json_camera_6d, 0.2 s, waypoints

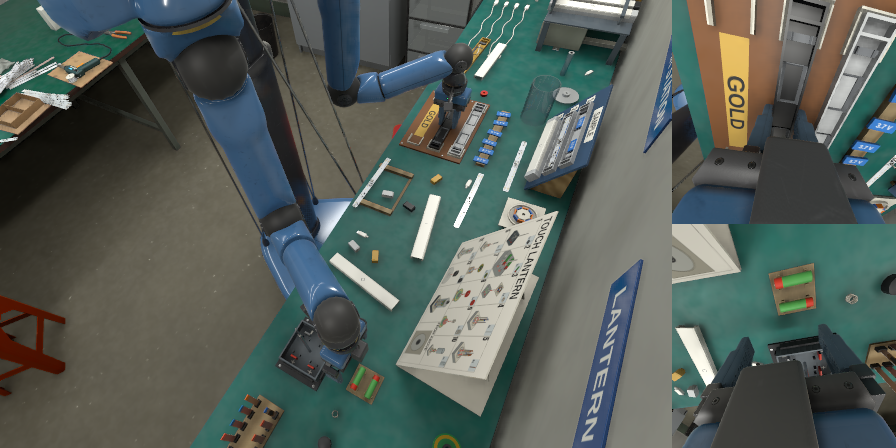R 27 280 831, 12 54 83, -51 75 -42, 94. L 355 -324 1227, 12 54 83, 86 36 -36, 32. Base. Camera 908, -12 -54 -83
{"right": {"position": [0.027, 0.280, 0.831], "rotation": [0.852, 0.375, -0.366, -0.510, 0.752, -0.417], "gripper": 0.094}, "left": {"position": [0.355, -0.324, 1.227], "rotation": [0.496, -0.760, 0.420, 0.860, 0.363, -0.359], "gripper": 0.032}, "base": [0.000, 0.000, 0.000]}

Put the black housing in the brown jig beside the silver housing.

{"right": {"position": [0.027, 0.280, 0.832], "rotation": [0.852, 0.375, -0.366, -0.510, 0.752, -0.417], "gripper": 0.094}, "left": {"position": [0.355, -0.323, 1.228], "rotation": [0.496, -0.760, 0.420, 0.860, 0.363, -0.359], "gripper": 0.048}, "base": [0.000, 0.000, 0.000]}
